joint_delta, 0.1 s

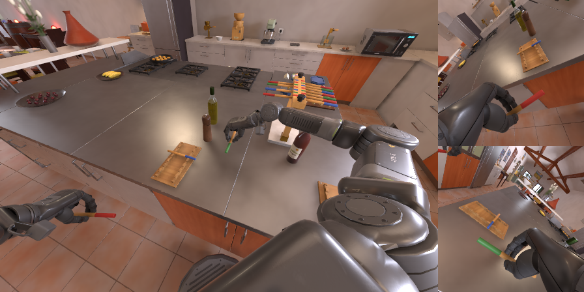R joints 51 74 -57 100 100 -42 -28, 480 -331 143, 15 13 -98, 74 65 20, 7, tips 14 35 124, 23 57 126, 6 58 125, -10 42 56, -22 41 51. L joints 100 72 -112 126 64 -45 34, 400 236 142, 0 0 -100, -86 50 0, 7, tips 15 -36 124, 24 -58 125, 6 -58 125, -10 -43 55, -22 -42 51. Torso joints 390. Base. Head -28 45. Camera 61 -40 604, 62 -33 -71, -47 -88 0

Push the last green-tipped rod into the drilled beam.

R500500500500500500500493t502513495i499493498m500494497r499501499l500500500 L500500500500500500500493t501489497i500506498m499506497r500501501l500500500 B500500500 E501500
